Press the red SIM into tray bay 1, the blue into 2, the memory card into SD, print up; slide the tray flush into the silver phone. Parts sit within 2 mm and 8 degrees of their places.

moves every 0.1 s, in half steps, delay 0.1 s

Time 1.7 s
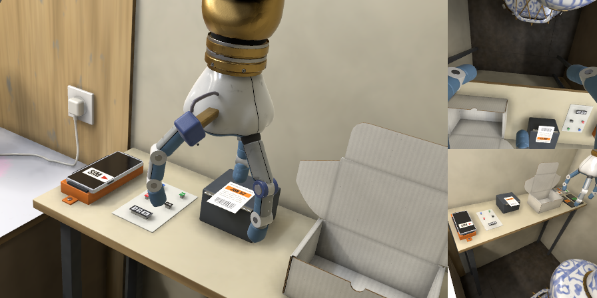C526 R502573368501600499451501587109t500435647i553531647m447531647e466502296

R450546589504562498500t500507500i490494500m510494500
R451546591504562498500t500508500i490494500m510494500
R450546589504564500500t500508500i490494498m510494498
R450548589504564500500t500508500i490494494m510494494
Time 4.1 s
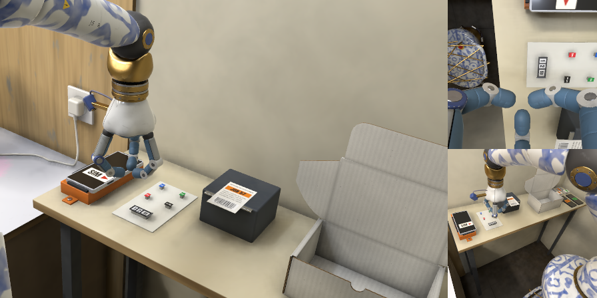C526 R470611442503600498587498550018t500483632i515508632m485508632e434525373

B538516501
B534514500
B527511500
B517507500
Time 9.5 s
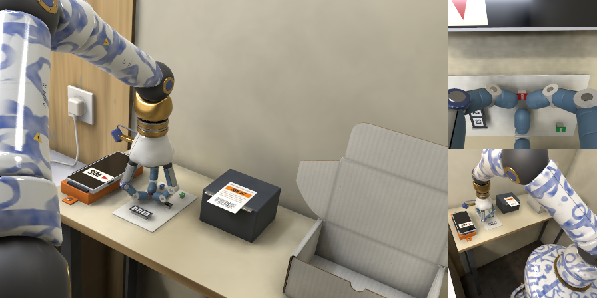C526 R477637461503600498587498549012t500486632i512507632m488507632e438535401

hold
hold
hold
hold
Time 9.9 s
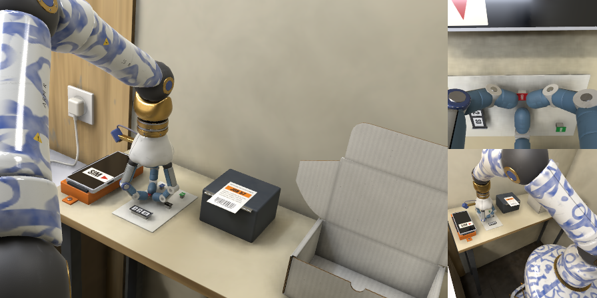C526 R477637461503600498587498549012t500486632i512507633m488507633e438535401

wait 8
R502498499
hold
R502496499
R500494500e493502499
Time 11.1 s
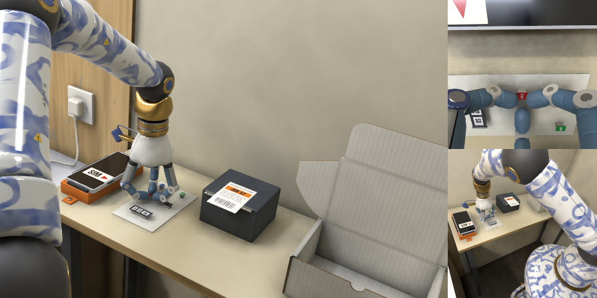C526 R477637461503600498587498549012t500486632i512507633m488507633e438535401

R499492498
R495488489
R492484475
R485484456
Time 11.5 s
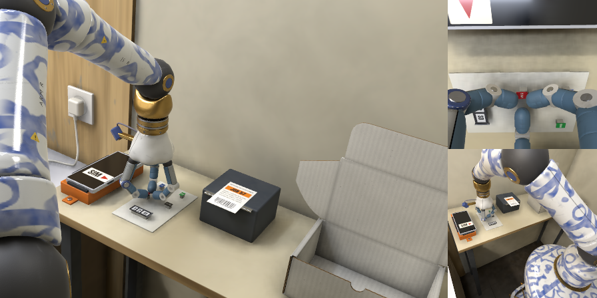C526 R476634459503600498587498549012t500486632i512507633m488507633e437532398

R482490444
R482500449
R489508463
R495508480
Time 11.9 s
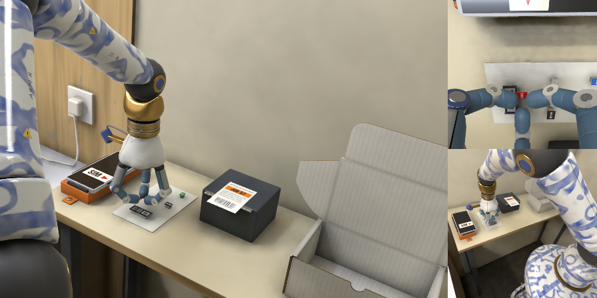C526 R473633449503600498587498549012t500486632i512507633m488507633e435526392

hold
hold
hold
R500502500
R500506500
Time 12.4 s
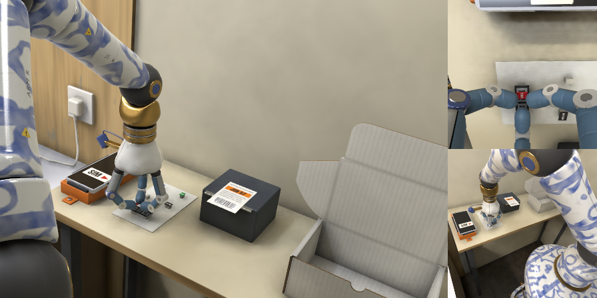C526 R472634447503600498587498549012t500486632i512507633m488507633e434526391

hold
R502504499
hold
hold
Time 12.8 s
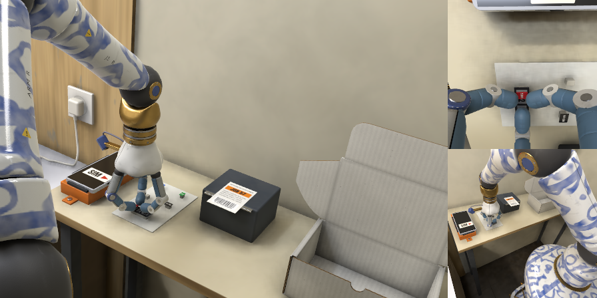C526 R473635447503600498587498549012t500486632i512507633m488507633e435527392

hold
R500502500
hold
R498502501
hold
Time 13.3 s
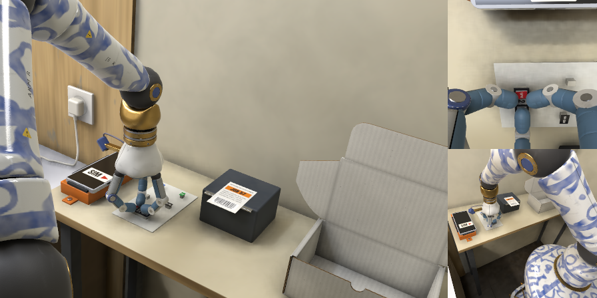C526 R473636447503600498587498549012t500486632i512507633m488507633e435527392

hold
hold
hold
R501500497t500495500i505503499m495503499
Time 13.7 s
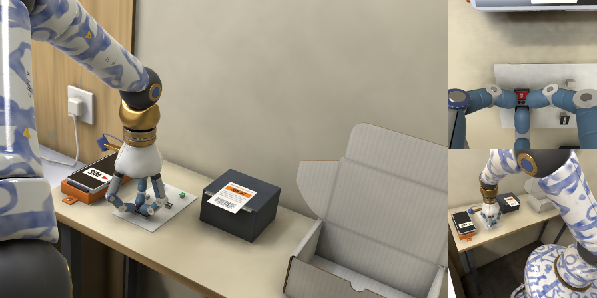C526 R472636447503600498587498549012t500486632i512507633m488507633e434527392

R503500496t500490500i509505499m492505499
R504498498t500492500
R502496499
R496494502i502501501
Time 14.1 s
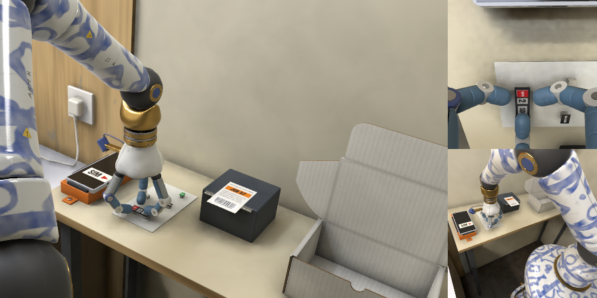C526 R473635447503600498587498549030t500477632i520511632m480512632e435526392

R487496506499498498500
R479498512497498495500
R474500515497500493500
R477502513497500495500
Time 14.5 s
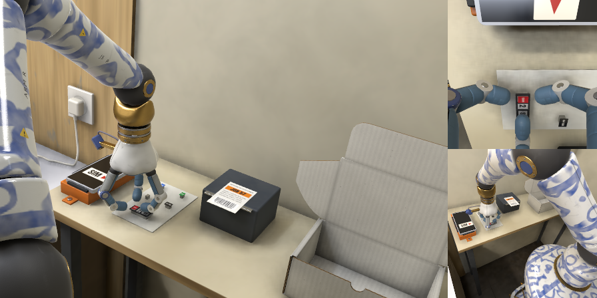C526 R469635449506600496587496549031t500477633i521512633m480512632e431528392

R483502511
R492502506
hold
hold
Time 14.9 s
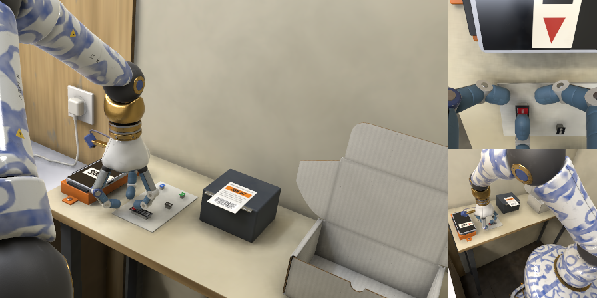C526 R467635451507600496587496550031t500477633i521512633m480512632e430529393

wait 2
R500502500
R500506500
R500508500
R499508498
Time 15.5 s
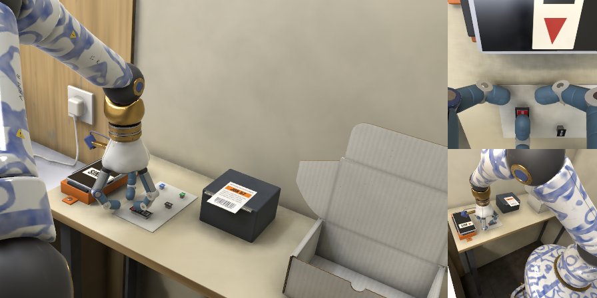C526 R467636451507600496587496550031t500477633i521512633m480512632e430530393

R499506498m499500501
hold
Rm499500502
Rm498500503
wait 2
R499504498498500501500
Rm498501503
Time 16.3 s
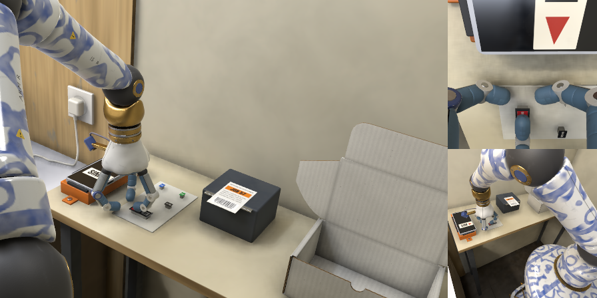C526 R467637450507600496587496550031t500477633i521512633m480512631e430530393

Rm497501504
hold
R498500501t500505500i495497500m502498502
R498490501m503497501
R505484506t500504500m504497500
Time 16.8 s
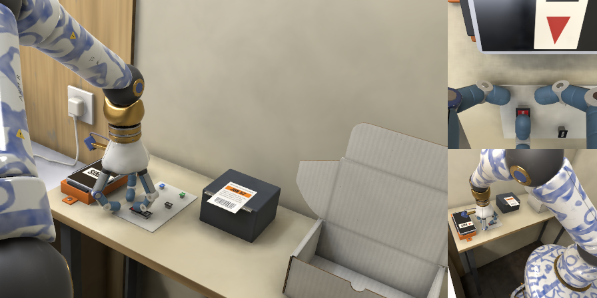C526 R467636450507600495587496550027t500479633i519511633m481511633e430530393

R515478517t500501499i496498498m503498498
R528480535503500501500t500506496i490494493m510494493
R541484553504500503500t500499500i499499499m501499500
R551490564503500505500t500503498i495497497m506497497
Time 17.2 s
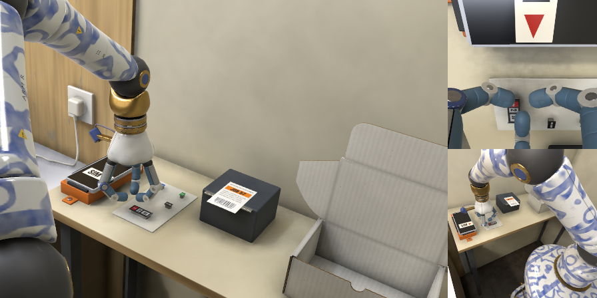C526 R471632456507600496587496549012t500484630i511506629m489507629e434531396

R554498570t500498502i504503503m496502503
R548504561504500503500
R535510545504500503500i504503503
R522508527
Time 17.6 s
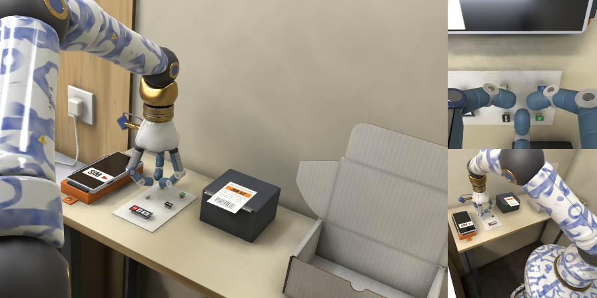C526 R481632469504600497587498549017t500483632i514508631m486508632e443540405

R510504511m499501501
R501502502
hold
hold
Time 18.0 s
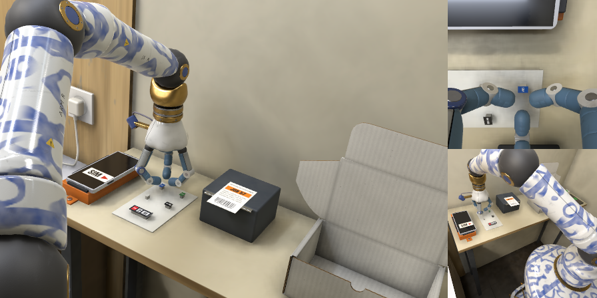C526 R483633471503600498587498549019t500482632i515509632m485509632e445541406

R501508502
R501518502501500502500
R501518502
R500510500
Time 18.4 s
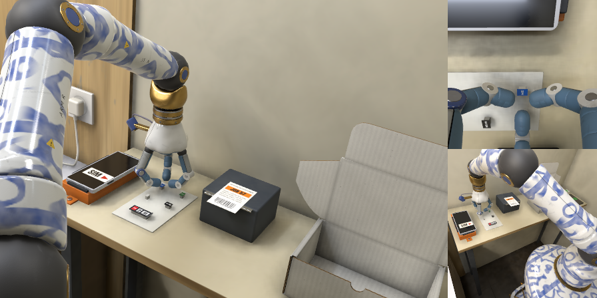C526 R483636472503600498587499549019t500482632i515509632m485509633e445542407

R499504498
hold
hold
hold
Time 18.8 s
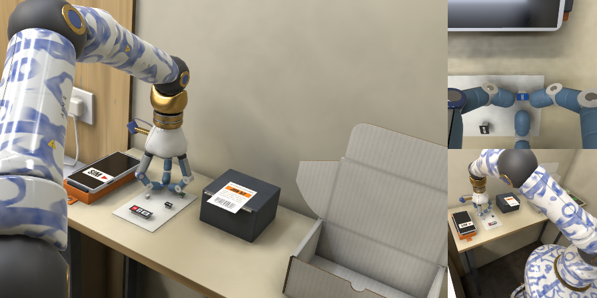C526 R483637472502600498587499549017t500483632i514508632m486508632e445542407

Rm501500500
Rt500501500i499499499m502499499
Rt500502500i499499500m502499500
Ri499499499m501499499
Ri499499500
Ri500500501m500499500
Ri499500500m501499500
hold
Rm500501500
Rt500501500i499499500m501500500
hold
Ri499499500
hold
Rt500501500
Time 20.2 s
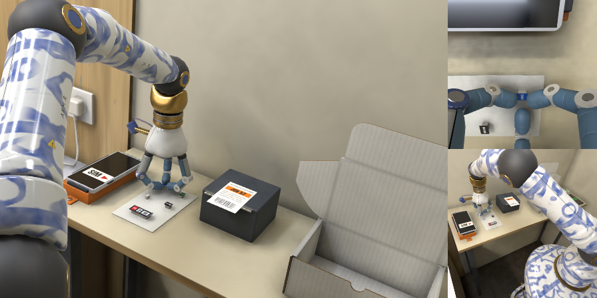C526 R483637472502600498587499549013t500485632i512507632m488507632e445542407

hold
Ri499499500
Rm501499500
Ri500500501m500500501
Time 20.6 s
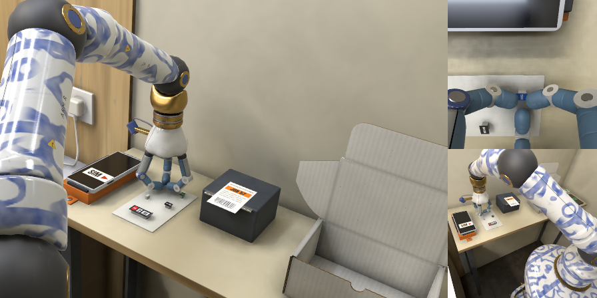C526 R483637472502600498587499549011t500486632i511507632m488507632e445542407

hold
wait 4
R502498499
hold
R502496499
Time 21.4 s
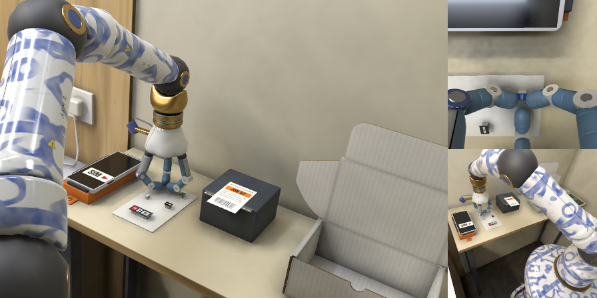C526 R483636472502600498587499549012t500486632i512507633m488507633e445542407

R500494500
R499492498e490500498
R497490488e488492493
R491488478
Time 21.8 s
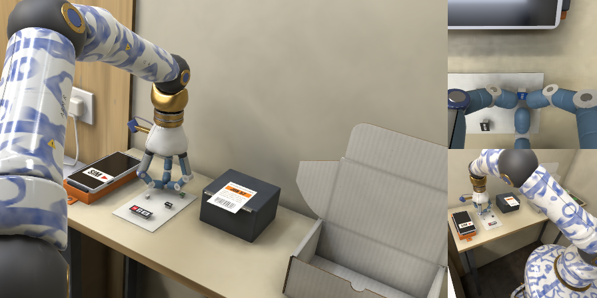C526 R483635471502600498587499549012t500486632i512507633m488507633e444541406

R487486460
R483488446
R481492438
R481496438
